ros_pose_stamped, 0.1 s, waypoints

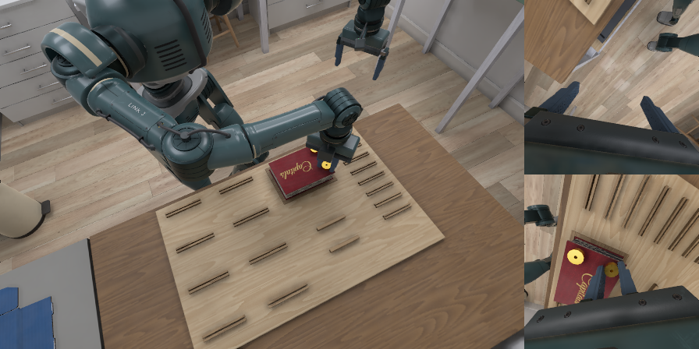R 531 -8 65, 0 -2 -100, 100 10 -1, 23. L 461 300 120, 1 0 -100, -100 4 -1, 110. Base. Camera 648 -397 700, -33 37 -86, 83 56 -8
right_pose: {position: {x: 0.5308, y: -0.0084, z: 0.0650}, orientation: {x: 0.671, y: 0.741, z: -0.008, w: 0.004}}
right_gripper: {position: 0.0234}
left_pose: {position: {x: 0.4609, y: 0.3001, z: 0.1202}, orientation: {x: -0.694, y: 0.720, z: -0.003, w: 0.002}}
left_gripper: {position: 0.1100}
base: {forward: 0.0000, left: 0.0000, turn_left: 0.000}

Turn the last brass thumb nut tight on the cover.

right_pose: {position: {x: 0.5310, y: -0.0076, z: 0.0657}, orientation: {x: 0.879, y: 0.476, z: -0.005, w: 0.006}}
right_gripper: {position: 0.0134}
left_pose: {position: {x: 0.4613, y: 0.2995, z: 0.1200}, orientation: {x: -0.694, y: 0.720, z: -0.004, w: 0.002}}
base: {forward: 0.0001, left: 0.0000, turn_left: 0.000}
